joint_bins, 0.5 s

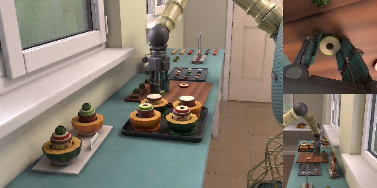R joints 134 22 40 114 -57 -52 105, 654 -67 31, 0 0 -100, -68 -73 0, 43. Torso joints 425. Camera 571 1182 431, 12 -94 -32, -99 -12 -4

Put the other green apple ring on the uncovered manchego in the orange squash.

135 129 132 127 136 120 125 93 127
